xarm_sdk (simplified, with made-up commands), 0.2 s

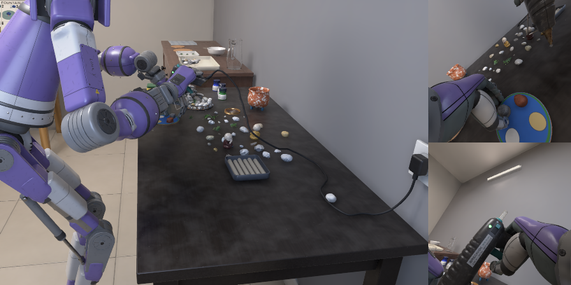R 428 -31 188, 64 64 -43, 52 5 85, 26, tips 14 18 124, 21 61 125, 4 57 124, -12 63 121. L 426 147 22, 0 0 -100, -87 49 0, 34, tips 15 -21 124, 23 -72 125, 6 -70 125, -10 -41 65. Base. Camera -22 -1194 506, 39 83 -39, 91 -41 3
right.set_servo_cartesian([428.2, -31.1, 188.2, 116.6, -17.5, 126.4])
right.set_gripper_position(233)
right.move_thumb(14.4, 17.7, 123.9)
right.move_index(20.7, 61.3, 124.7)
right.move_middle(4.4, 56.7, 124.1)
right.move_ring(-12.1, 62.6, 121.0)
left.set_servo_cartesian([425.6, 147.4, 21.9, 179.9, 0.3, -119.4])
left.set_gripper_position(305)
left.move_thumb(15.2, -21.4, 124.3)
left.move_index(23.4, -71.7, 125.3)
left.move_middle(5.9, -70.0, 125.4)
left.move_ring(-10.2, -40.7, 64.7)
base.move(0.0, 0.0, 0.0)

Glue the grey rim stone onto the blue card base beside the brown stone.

right.set_servo_cartesian([427.9, -31.4, 188.5, 116.7, -17.5, 126.4])
right.set_gripper_position(102)
right.move_thumb(16.3, 26.7, 122.9)
right.move_index(20.7, 58.3, 123.9)
right.move_middle(4.5, 56.9, 124.2)
right.move_ring(-12.1, 61.8, 120.2)
left.set_servo_cartesian([428.7, 145.3, 48.9, 180.2, -0.2, -118.9])
left.set_gripper_position(335)
left.move_thumb(15.2, -18.4, 124.3)
left.move_index(23.4, -74.7, 125.3)
left.move_middle(5.9, -75.0, 125.4)
left.move_ring(-10.2, -40.8, 65.0)
base.move(0.0, -0.1, 0.0)
